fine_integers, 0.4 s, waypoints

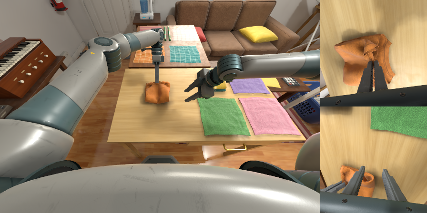R 505 -156 861, 25 33 -91, -97 4 -25, 50. L 668 21 814, -44 0 -90, 90 0 -44, 6. Base. Head 0 57. Camera 126 -2 1340, 54 0 -84, 0 -100 0
50457,-15556,86101,-19203,19178,843,4961,66781,2085,81396,-19733,-19625,4524,557,0,0,0,10,10008

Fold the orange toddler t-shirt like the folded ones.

50516,-15514,86072,-19178,19228,808,4961,67122,2065,80527,-19860,-19774,4306,2628,12,23,1,8,9983
